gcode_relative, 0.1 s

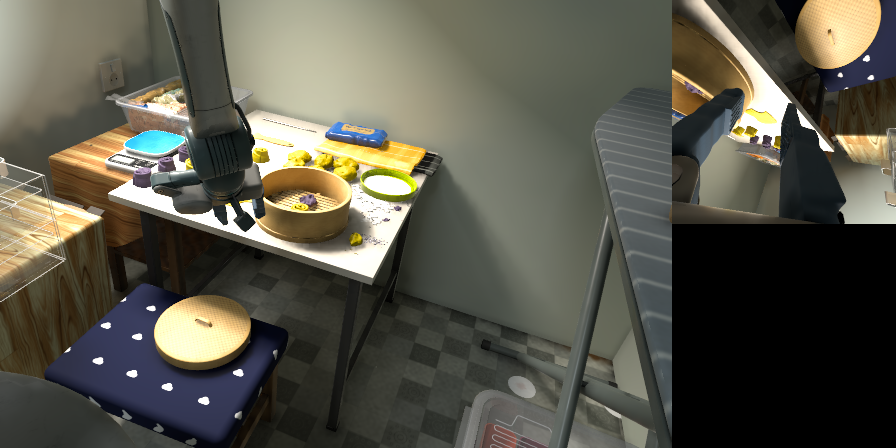R 594 -339 619, 58 -16 -80, 10 99 -12, 49. Camera -147 -177 1090, 75 -39 -53, -40 -91 10

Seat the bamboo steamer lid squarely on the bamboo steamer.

G91 G1 X-2.9 Y5.7 Z-23.1 A1.6 B-2.6 C2.4 S45.9
